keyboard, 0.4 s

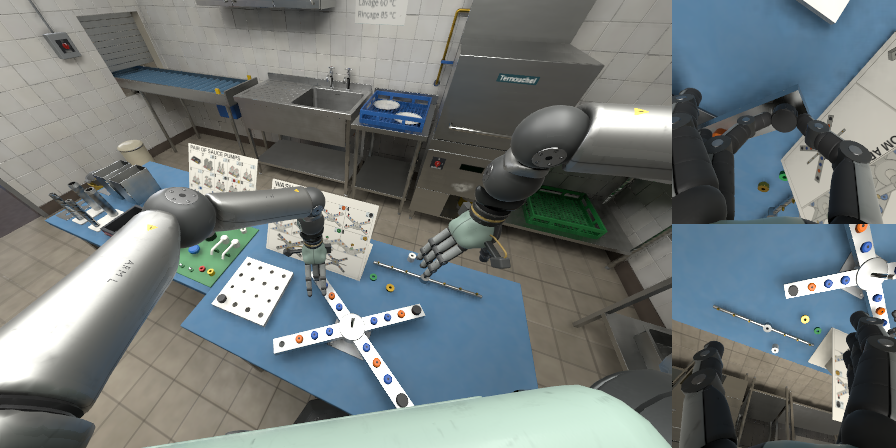R 280 445 296, 0 100 0, -99 0 -12, 126, tips 0 -75 145, 23 74 147, 0 74 147, -23 74 147. L -68 690 413, 2 100 -9, -7 10 99, 23, tips 0 22 145, 23 -86 141, 0 -19 146, -23 -86 141. Base. Head -7 47. Camera 780, 0 73 68, 100 0 0

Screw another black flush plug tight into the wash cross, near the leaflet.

L> f2 s1 e10 x15 thumb 0 -1 0 index 0 4 2 middle 0 3 -1 ring 0 3 2
